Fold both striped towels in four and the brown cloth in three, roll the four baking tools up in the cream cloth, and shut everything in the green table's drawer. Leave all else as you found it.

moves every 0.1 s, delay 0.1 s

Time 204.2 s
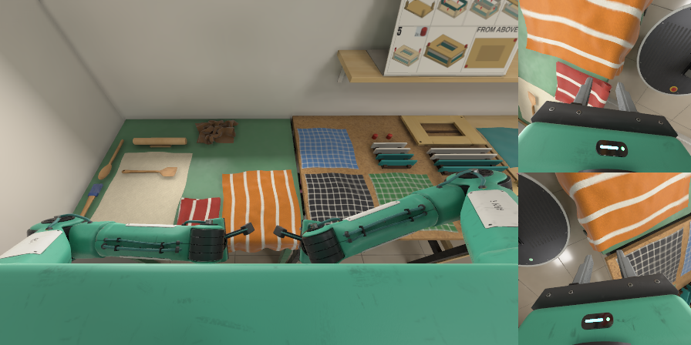C555 R538664300501594534518466592046e627599303 L475661303498594533521533408046e384622286 E500555

R493497506495512503500 L501492528495484496500
R492498506495512503500 L501493530495484497500
R491498505495512503500 L502494532494484497500
R491498504496512503500 L503495532494485496500
R490498503496512503500 L503495532495485496500
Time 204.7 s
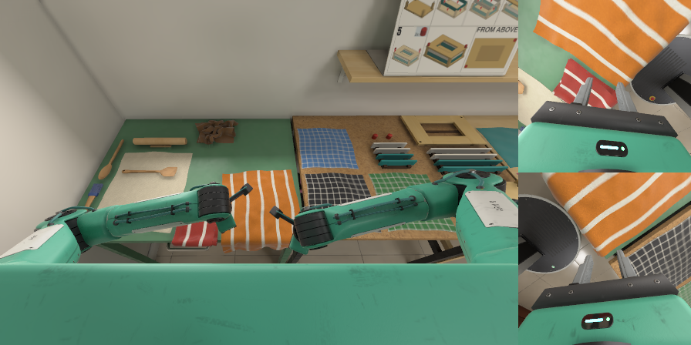C555 R534663303502597525540476589046e624602304 L476658319497598522549521415046e388622290 E500555

R488499503496512504500e492504504 L503496532495484496500
R488499503495512504500 L504497532495484497500e512499512
R489499503495512503500 L504497532495485497500
R489499502496512503500 L505498530496485497500
R489499502496513503500 L506499528496484497500
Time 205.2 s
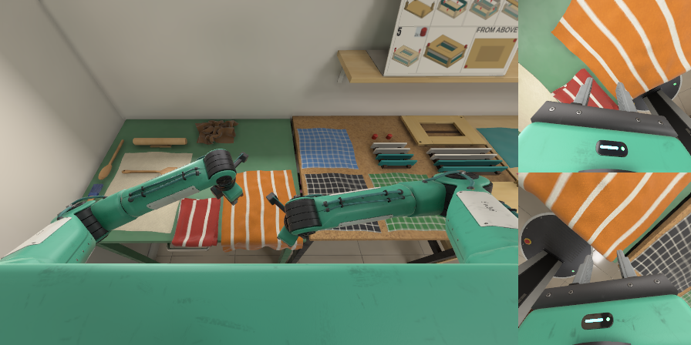C555 R527663305501599516560487579046e619605305 L478657337498599511572509431046e395622295 E500555

R488499502496515502500 L509500527497484497500
R488500502497516502500 L513501527498484498500
R487501501498516502500 L517503527498484499500
R487501501498516501500 L521504527499484500500
R486501500497517501500 L523506527499484500500
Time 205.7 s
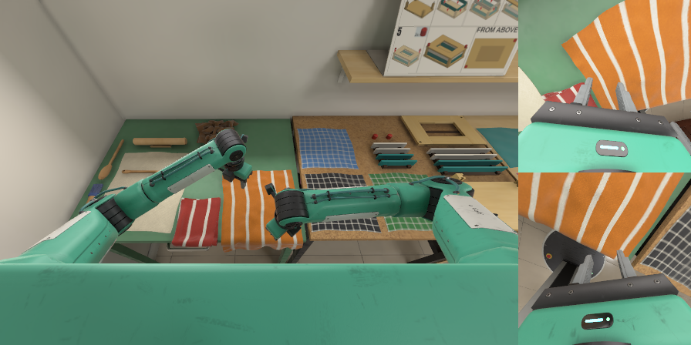C555 R522663306501599511579493561046e615610305 L485658350499600506588503453046e405624300 E500555

R486501500498517501500 L524508526499484500500
R486501500498516502500 L524510525499484499500
R485501501498517502500 L523511525499484499500
R485502501497517501500e485510500 L520513524499484499500
R484503501497516501500e485509501 L516514522499485499500
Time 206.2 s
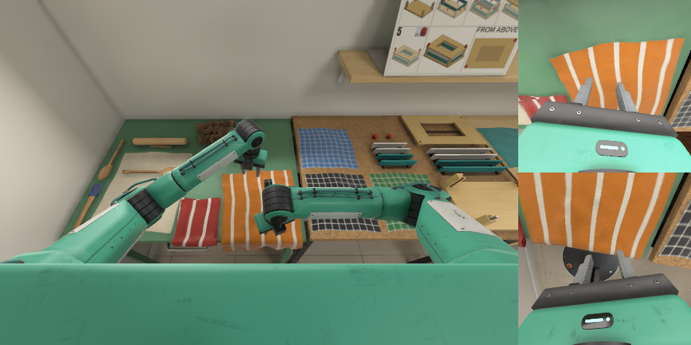C555 R513664307501600504595498531046e605618304 L498664366499600501599501483046e426625307 E500555

R484503502498516501500 L511516520499485500500
R486503502498514501500 L506517516500488500500
R489503502498511501500 L502517512500491500500
R491502503499509500500 L500517508501494499500
R494502502500506500500 L499513505501496500500
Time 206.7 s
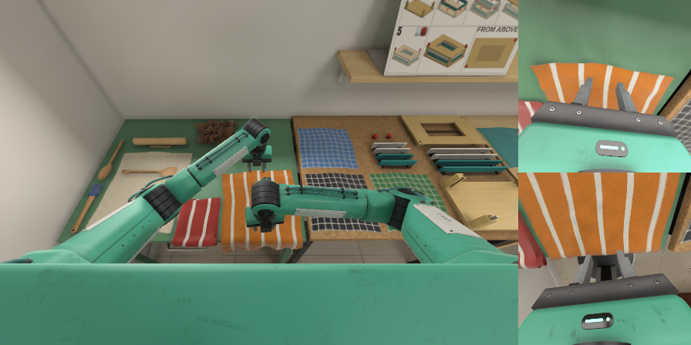C555 R507666308500600500600500509046e599622304 L501673374499600499600501503046e435625309 E500555

L499506501
L500501500
L500499499
hold
hold
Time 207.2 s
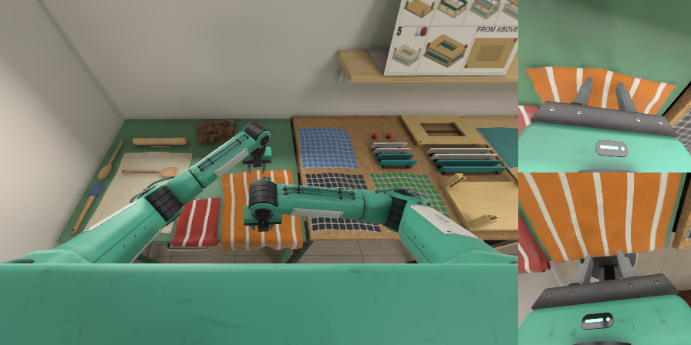C555 R506667309500600500600500506046e598623303 L501675375499600500600501505046e436625308 E500555

L500501500
L500502500
L500504500500500499500
L500506501
L500506501
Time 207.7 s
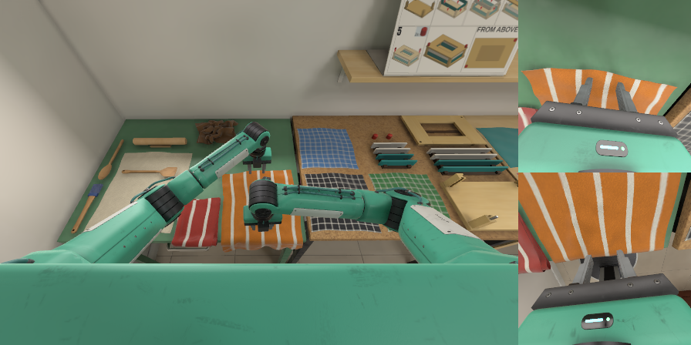C555 R506666309500600501600500506046e598623303 L501677375500600500600500505046e436625308 E500555

L500506501
L500505500
L500503500
hold
hold
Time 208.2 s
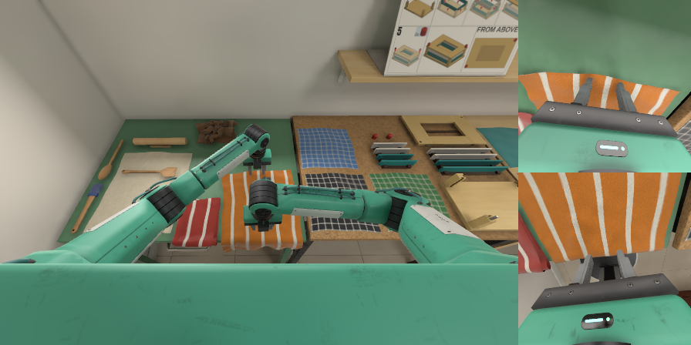C555 R506666309500600501600500506046e598623303 L502680376500600500600500505046e437626308 E500555

L499499499
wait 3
L500500499
L500501499
L500502499
L500502499
L500502499
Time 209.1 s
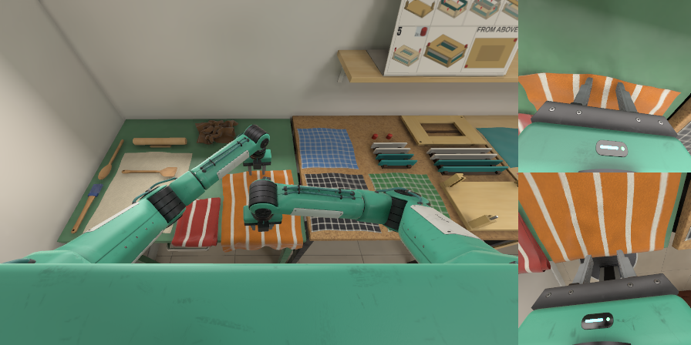C555 R506666309500600501600500506046e598623303 L502681376500600500600500505046e437626308 E500555

hold
hold
hold
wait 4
L499502501
L499502504
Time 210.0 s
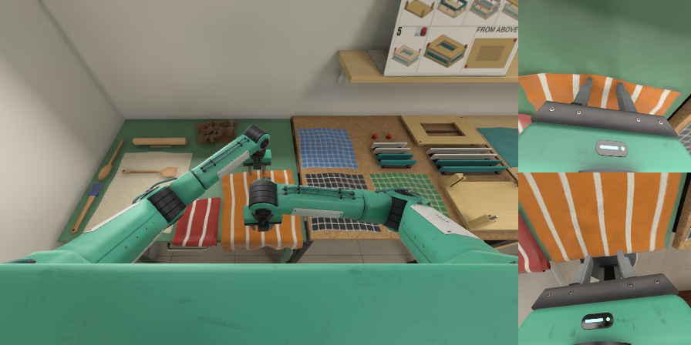C555 R506667309500600501600500506046e598623304 L502681376500600500600500505046e438626308 E500555

L500502508
L500502512
L499501516
L499501519
L499502521
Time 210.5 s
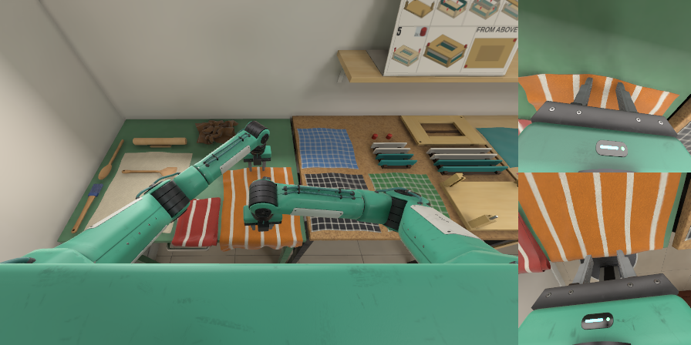C555 R506667309500600501600500506046e598623304 L502681383500600499600500505046e442622312 E500555

L499501521501500500500
L499501521
L499501522
L499501520
L500501517
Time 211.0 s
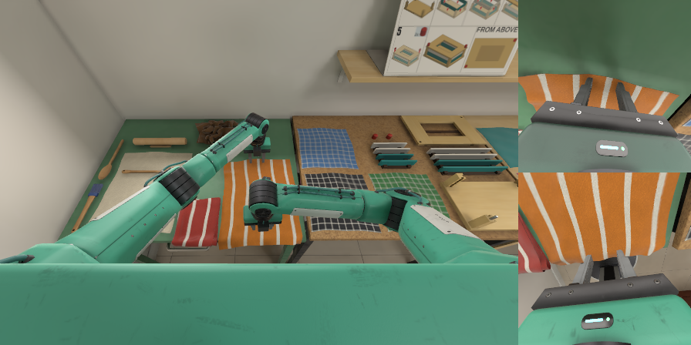C555 R506666309500600501600500506046e598623304 L502681395500600500600500505046e450614318 E500555

L499501513
L499501510
L499501506
hold
hold
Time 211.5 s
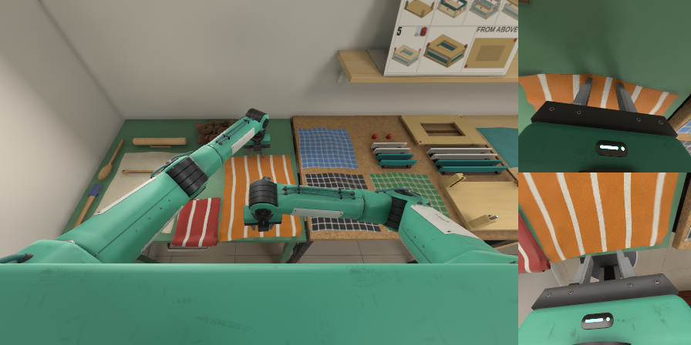C555 R506666309500600501600500506046e598623304 L502681400500600500600500505046e455609320 E500555

L499501499
hold
R499502499
R499505500
R498509500499501500500
R498514500
R498517500500502500500
